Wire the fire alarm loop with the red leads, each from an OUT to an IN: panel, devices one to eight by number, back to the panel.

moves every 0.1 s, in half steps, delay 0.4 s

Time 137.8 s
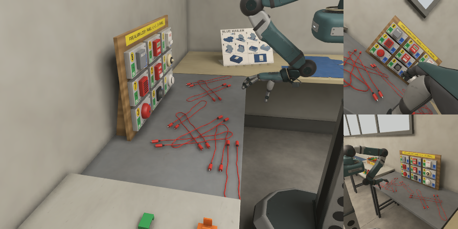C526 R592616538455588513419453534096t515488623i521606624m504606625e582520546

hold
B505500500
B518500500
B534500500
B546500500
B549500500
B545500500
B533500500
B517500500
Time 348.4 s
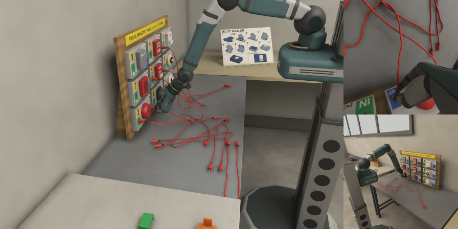C526 R475635551433545560484570430000t517536624i517554624m506544565e553512535

R484496506
R493498504
R499500501
R503500500t499503499i500496499
R504500502500500500500t500501500i500499500
Rt501499500i500501500
R500500500t501497500i500503500
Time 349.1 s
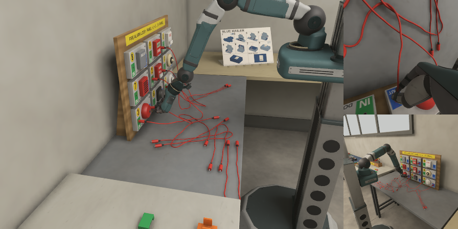C526 R475635551433544560484570430000t517537624i517555625m506544568e553512535

Rt501495500i500504500
Rt500493500i500508500m500500502
Rt499495500i499507500m500499504
hold
R501498501m500499503
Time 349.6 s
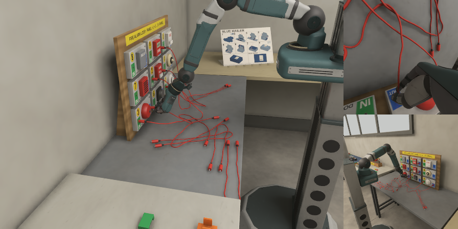C526 R476635551433544560484570430001t516535624i516557625m506544568e553512535

Rt499499500m500500502
Rm500500502
hold
hold
R515494489500498500500
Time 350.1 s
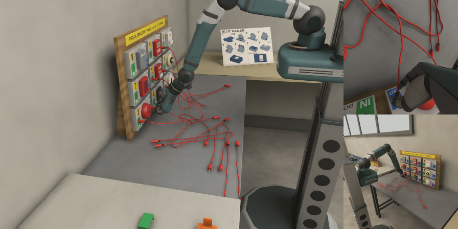C526 R476635551433544560484570430010t516529624i515565625m506543572e553511534

R531486480500496500500
R544482476500496500500
R556484476500496500500
R569486475
R578488475497500500500
R576490474490508501500
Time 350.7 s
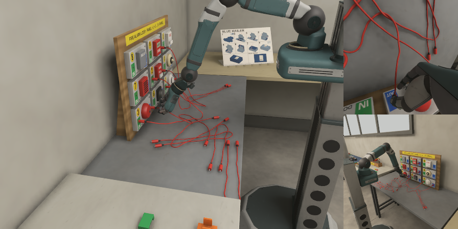C526 R480633548432544559485570430010t515529624i515565625m506543574e554509533

R565492473481518503500t500499500i500501500
R549494471469530504500
R537494469459542505500
R530496470453548505500
R527498470450550505500
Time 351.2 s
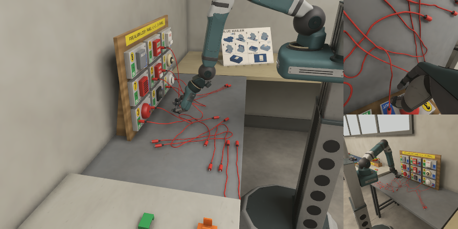C526 R499630540433547558482565426011t515529624i515565625m506543574e558499530

R527498470450550505500
R527498470447552505500t500499500i500501500
R527498470446552503500
R527498473446550503500
R527498473446550503500
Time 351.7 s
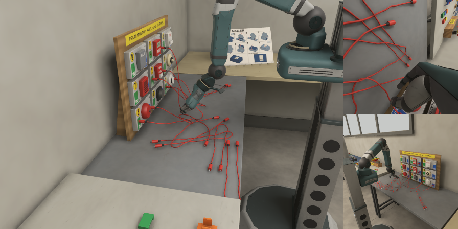C526 R510630532455568558447532421012t515528624i515566625m506543574e560495526

R527498473446550503500
R528500474446550503500
R531504474443550503500t500499500
R531508474443550503500
R532510476442548502500
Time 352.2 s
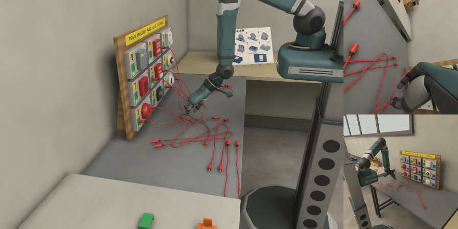C526 R518630524475591534414495450013t515527624i516567625m506543574e560494524

R532512476442548502500
R532516476442546502500
R534518475442544502500
R534520475441542500500
R531522474445538499500
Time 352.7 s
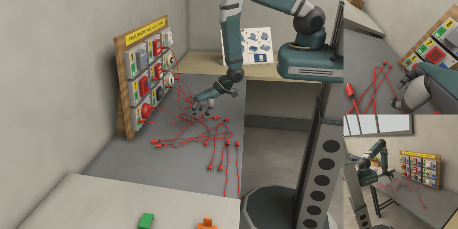C526 R527632515479598492402480502014t515526624i516567625m506543574e559498522

R529528476448534499500
R526542479460524498500
R521552484475514499500
R512534492489506499500
R503512497
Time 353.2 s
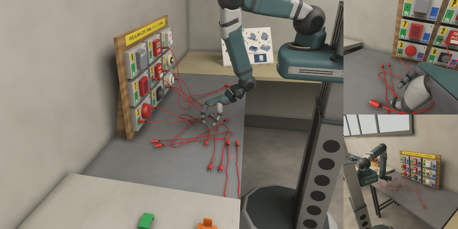C526 R535636507468582453412493548014t515526624i516567625m506543574e554511518

R500500500500500500500
hold
hold
hold
R485508487500496500500
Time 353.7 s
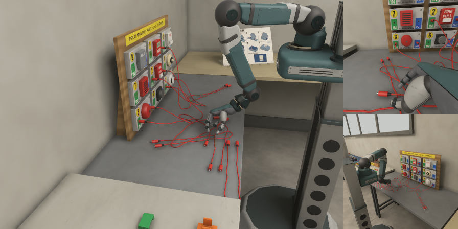C526 R538644504464574443417503556014t515526624i516567625m506543574e551525515

R473516473500494500500
R470518470500494500500
R473518473500494500500
R481520482500496500500
R489522491500498500500
R496520496
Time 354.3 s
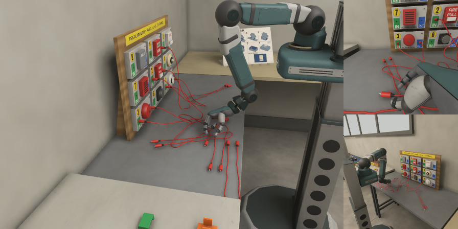C526 R535646501465574442416503554014t515526624i516567625m506543574e551525513

R499516499
R500508500
Ri499501500
Ri499502501
Rt500504500i499498500
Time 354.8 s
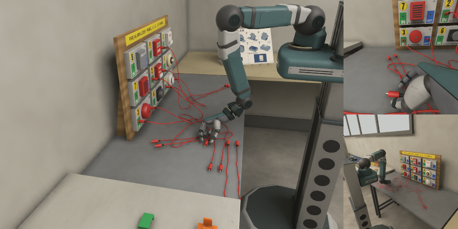C526 R531652496467574441414503551014t515526624i516567625m506543574e551529510

Ri500497500
Rt500504500i500496500
Rt500504500
Ri500496500
Rt500503500i500495500
Rt500503500i500494500
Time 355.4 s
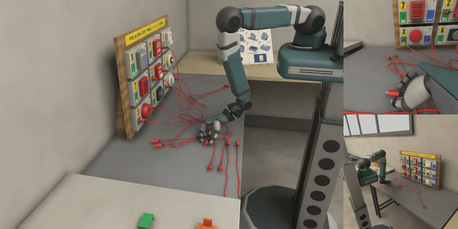C526 R531652496466573441414502551012t515528624i516566625m506543574e551530510

Rt500503500i500494499
Rt499503500i500493499
Rt500499500i500497499
Rt500505498i501492497m500500499
Rt501511496i502487495m500500497
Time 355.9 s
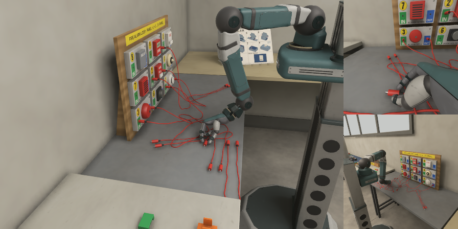C526 R531652497466573441414502551005t516533624i516562626m506543574e551530510

Rt501516495i502485495
Rm500500497
Rm500500497
Rm500500497
Rm500500497
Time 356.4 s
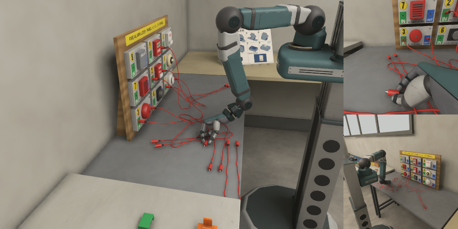C526 R531652496467573441414502551002t516534624i516558625m506543573e551530510

hold
R500500500t500514495m500500497
R500484500
R501464499t501514495i502487495m500500497
R500448494499498499500t501509497i501492497m500500497
R497446481497498497500t501505498i501495498m500501498
R488460451493494493500
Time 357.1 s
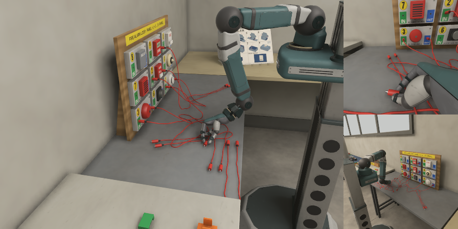C526 R531652496467573441414502551001t516534624i516557625m507544567e551530510

R482480421491492487500m500501500
R480492401489490483500i501495499m500500501
R479496394489490483500t501507499
R478496393489492483500t501508498i501493498
R479498391491494481500t501509498i501491497m500500499
